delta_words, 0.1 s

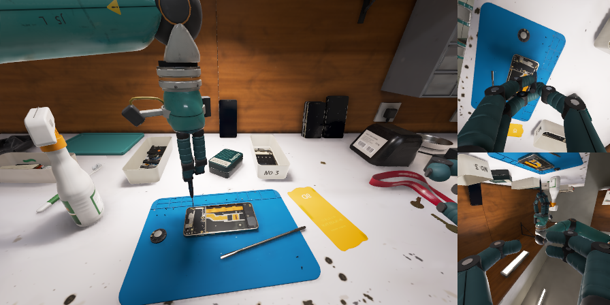R 220 115 142, -87 0 49, -49 1 -87, 33, tips 0 -26 130, 12 25 131, -12 24 131. L -71 183 266, -1 100 1, -41 -1 91, 0, tips 0 9 145, 12 -7 147, -12 2 144. Base. Head -1 29. Camera 1047, 0 48 88, 100 0 0

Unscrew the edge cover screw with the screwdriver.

R right 0 open 1t500500500i500500500m500500500 L down 1 away 1 ccw 9t500489495i500517492m500504498 B500500500 E500499
